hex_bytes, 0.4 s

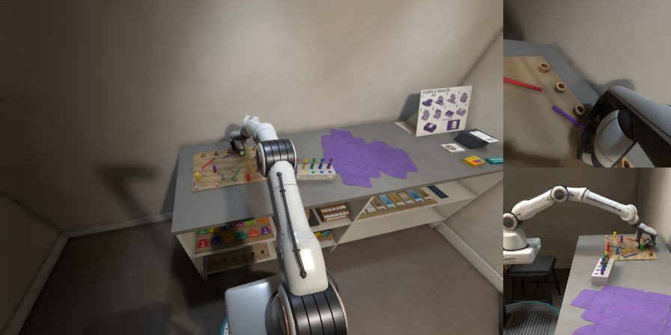R -88 715 878, 0 100 0, -52 0 85, 6, tips 24 47 154, 25 87 156, 9 62 105, -14 57 93, -30 55 84. Base. Camera 1519, 0 69 72, 100 0 0

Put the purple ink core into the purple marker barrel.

7FB7F87EB800800800FFF7FF8358008057AC7FC800800800800800800800800800800800800
